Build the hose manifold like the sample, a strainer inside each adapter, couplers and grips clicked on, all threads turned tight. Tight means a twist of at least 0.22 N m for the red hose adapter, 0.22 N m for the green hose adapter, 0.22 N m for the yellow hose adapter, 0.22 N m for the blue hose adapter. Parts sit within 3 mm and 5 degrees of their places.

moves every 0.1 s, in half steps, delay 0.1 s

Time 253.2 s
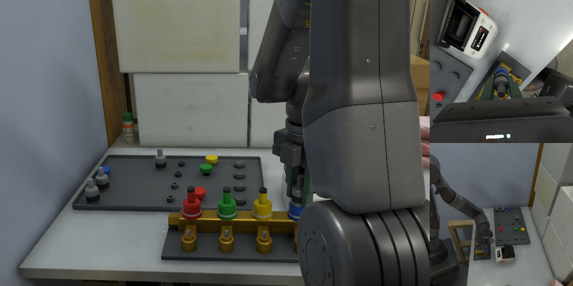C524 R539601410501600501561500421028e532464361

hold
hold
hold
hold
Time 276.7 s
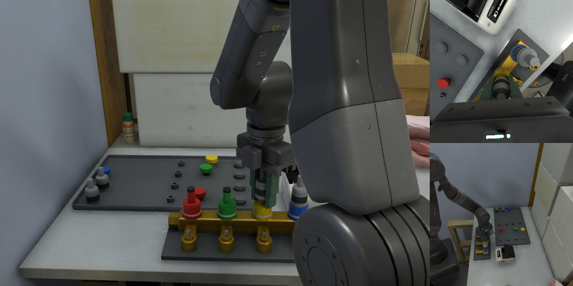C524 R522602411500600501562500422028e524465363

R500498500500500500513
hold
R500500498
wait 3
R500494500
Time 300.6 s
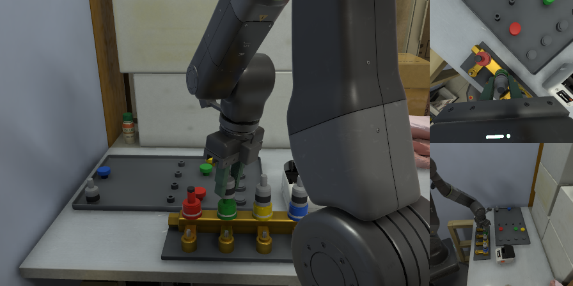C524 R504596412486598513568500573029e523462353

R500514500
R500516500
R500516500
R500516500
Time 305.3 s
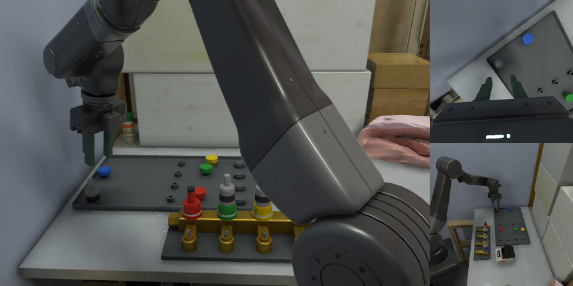C524 R433594440484598510553500585041e487483373

R485544505500498502500
R498522500
hold
R502498500
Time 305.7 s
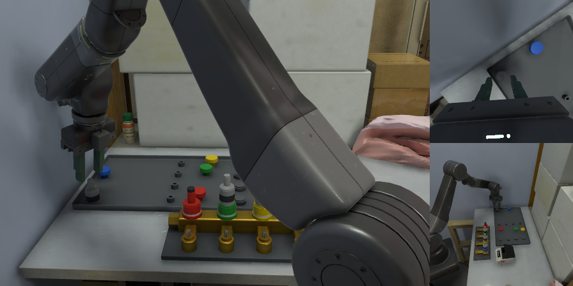C524 R427603442483598510552500586041e481489377

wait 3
R504498497
hold
R504496499
hold
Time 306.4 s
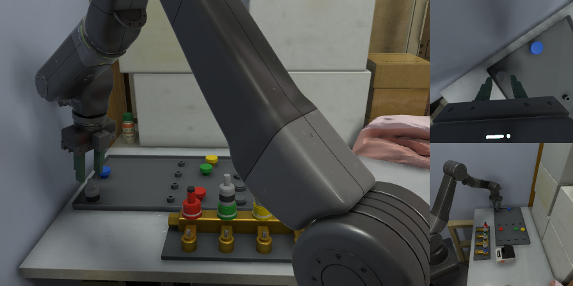C524 R427603442483598510552500586041e481489377

hold
hold
R502518498
R502536498
R502546498
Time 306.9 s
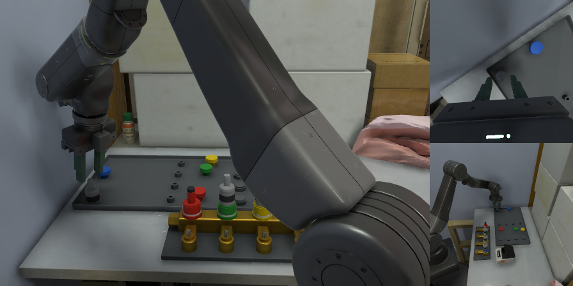C524 R427605442483598510552500586041e481490378

R502542500
R502532500
R502520500
R504510497
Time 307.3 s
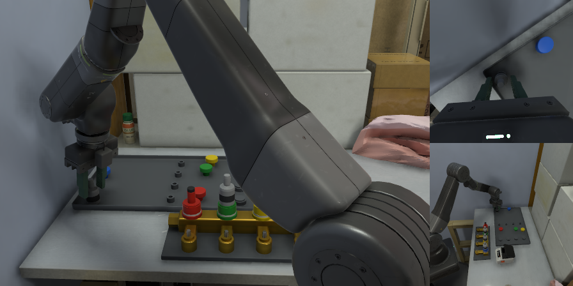C524 R427614442483598510552500586041e477494381

hold
R502498500
hold
R502498500500500500460
hold
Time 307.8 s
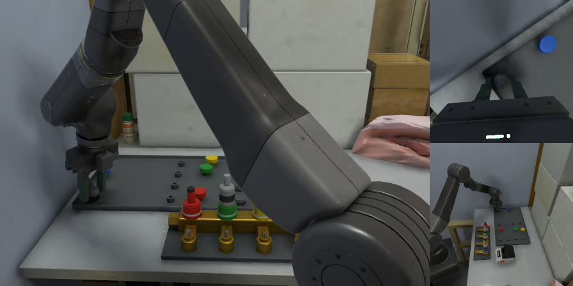C524 R427616442483598510552500586041e477495381

hold
hold
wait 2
R502492498
R502468498
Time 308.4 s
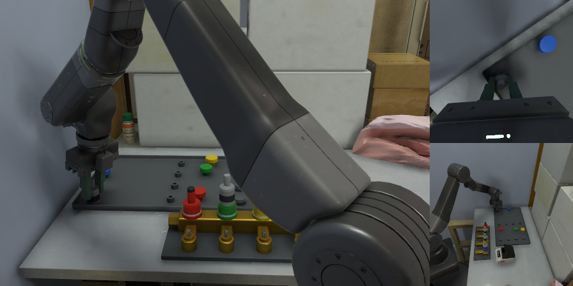C524 R427616442483598510552500586028e477495381

R504438499
R508412497
R513398494
R530398485
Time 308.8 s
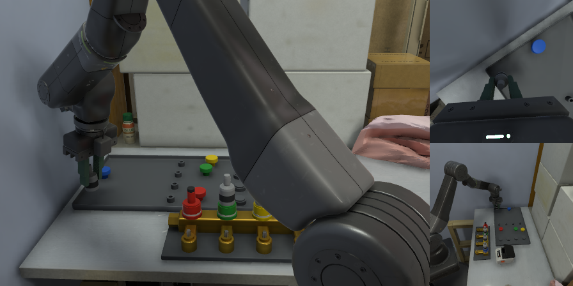C524 R428604442483598510552500586027e481489377

R549408477
R571434465
R588458457
R595474453
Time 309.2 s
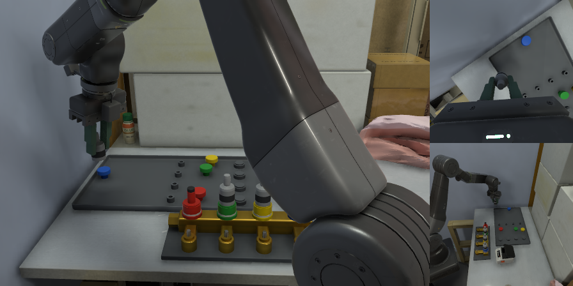C524 R438585437483598510552500586027e494477368

R597480453
R599482451500502498500
R599484451
R599490451
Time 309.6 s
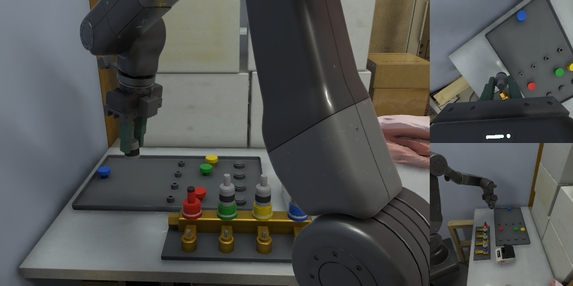C524 R459580427483598510552500585027e509467358

R597498451
R592512454
R580526460
R552538473
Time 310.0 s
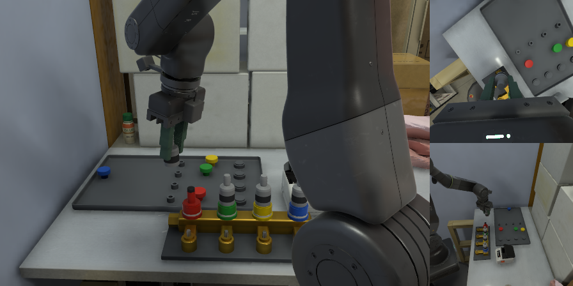C524 R480580416483598511552500585027e521462348

R524542488
R508528497
hold
hold
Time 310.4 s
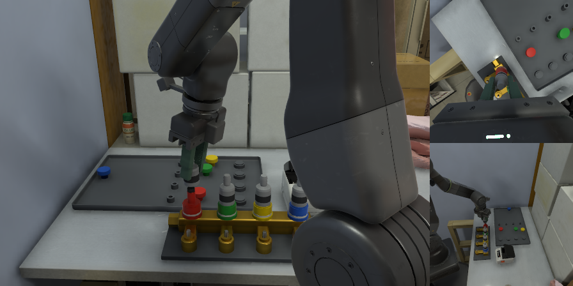C524 R487588413483598510552500585027e522462349

hold
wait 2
R498500500
hold
hold
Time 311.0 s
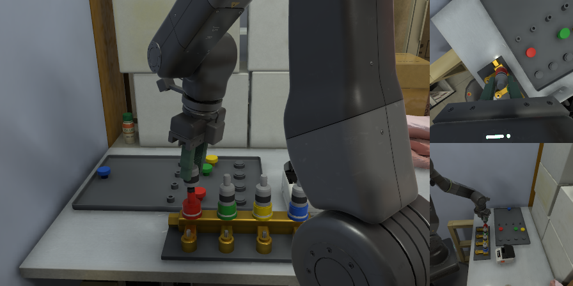C524 R487588413483598510552500585027e521462349

hold
R502506498
R502512498
R500512500
R500512500
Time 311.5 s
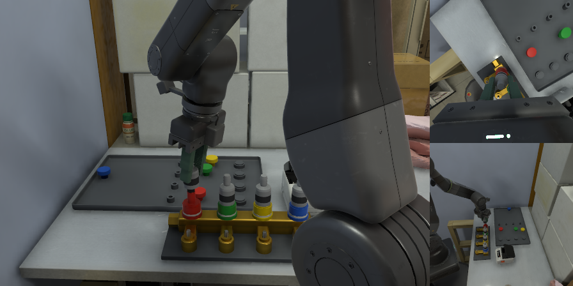C524 R487589413483598510553500585027e521462350

R500512500
R500512500
R502512498
R502512498
